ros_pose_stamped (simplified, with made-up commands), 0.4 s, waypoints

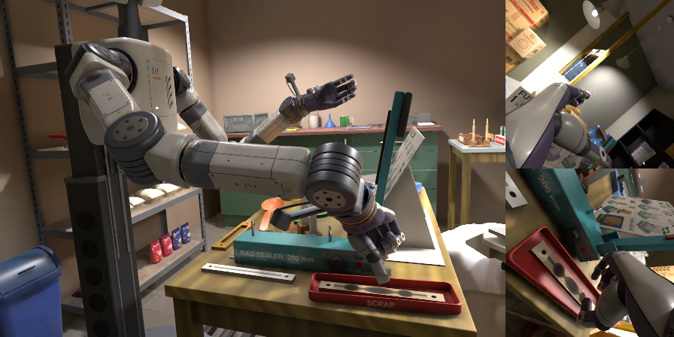R 672 -413 44, 43 -5 -90, 10 99 0, 20, tips 17 22 106, 17 71 107, 7 44 74, -10 40 66, -21 39 60. L 607 51 380, 11 -99 12, -97 -14 -22, 96, tips 15 12 123, 21 -106 124, 4 -106 125, -13 -107 122, -28 -104 102. Base. Camera 572 -985 317, -19 97 -16, 98 18 -6
right_pose: {position: {x: 0.6717, y: -0.4129, z: 0.0438}, orientation: {x: 0.051, y: 0.973, z: -0.012, w: 0.223}}
right_gripper: {position: 0.0200}
right_thumb: {thumb_x: 0.0166, thumb_y: 0.0224, thumb_z: 0.1064}
right_index: {index_x: 0.0168, index_y: 0.0712, index_z: 0.1073}
right_middle: {middle_x: 0.0065, middle_y: 0.0436, middle_z: 0.0742}
right_ring: {ring_x: -0.0095, ring_y: 0.0401, ring_z: 0.0661}
right_little: {little_x: -0.0211, little_y: 0.0390, little_z: 0.0595}
left_pose: {position: {x: 0.6072, y: 0.0507, z: 0.3797}, orientation: {x: 0.442, y: -0.493, z: 0.612, w: 0.432}}
left_gripper: {position: 0.0960}
left_thumb: {thumb_x: 0.0150, thumb_y: 0.0120, thumb_z: 0.1231}
left_index: {index_x: 0.0211, index_y: -0.1056, index_z: 0.1242}
left_middle: {middle_x: 0.0040, middle_y: -0.1062, middle_z: 0.1253}
left_ring: {ring_x: -0.0126, ring_y: -0.1069, ring_z: 0.1215}
left_little: {little_x: -0.0281, little_y: -0.1044, little_z: 0.1022}
base: {forward: 0.0000, left: 0.0000, turn_left: 0.000}

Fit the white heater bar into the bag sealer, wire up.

right_pose: {position: {x: 0.5312, y: -0.3904, z: 0.0548}, orientation: {x: 0.074, y: 0.963, z: -0.021, w: 0.257}}
right_gripper: {position: 0.0197}
right_thumb: {thumb_x: 0.0168, thumb_y: 0.0216, thumb_z: 0.1065}
right_index: {index_x: 0.0166, index_y: 0.0712, index_z: 0.1073}
right_middle: {middle_x: 0.0065, middle_y: 0.0436, middle_z: 0.0743}
right_ring: {ring_x: -0.0096, ring_y: 0.0401, ring_z: 0.0662}
right_little: {little_x: -0.0211, little_y: 0.0386, little_z: 0.0599}
left_pose: {position: {x: 0.6070, y: 0.0507, z: 0.3798}, orientation: {x: 0.442, y: -0.494, z: 0.612, w: 0.432}}
base: {forward: 0.0000, left: -0.0001, turn_left: 0.000}
